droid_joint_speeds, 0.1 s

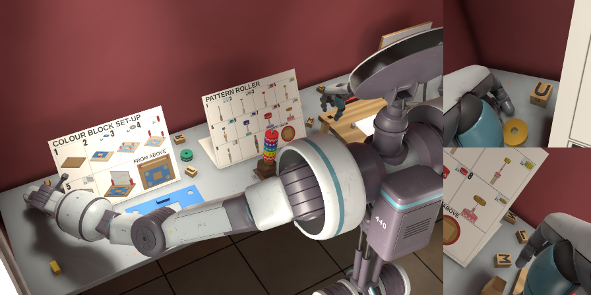R joints 64 66 -79 103 49 -43 41, 663 -358 132, 0 1 -100, 98 18 0, 28, tips 21 24 153, 22 91 155, 9 55 93. L joints 40 39 10 35 48 -40 5, 731 787 6, 30 -29 -91, -71 -71 0, 34, tips 24 -21 139, 23 -96 140, 9 -55 94. Torso joints 569. Base. Camera -611 717 1467, 65 -30 -70, -40 -92 2

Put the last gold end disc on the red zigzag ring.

[0.00, 0.00, 0.00, 0.00, 0.00, 0.00, 0.00, 0.77, 0.000, 0.000, 0.000, 0.000, 0.000, 0.000, 0.000, 0.000, 0.000, 0.00, 0.00, 0.00, 0.00, 0.00, 0.00, 0.00, 0.72, 0.000, -0.013, -0.028, 0.006, 0.021, -0.030, 0.000, 0.000, 0.000, 0.000, 0.000, 0.000, 0.00]
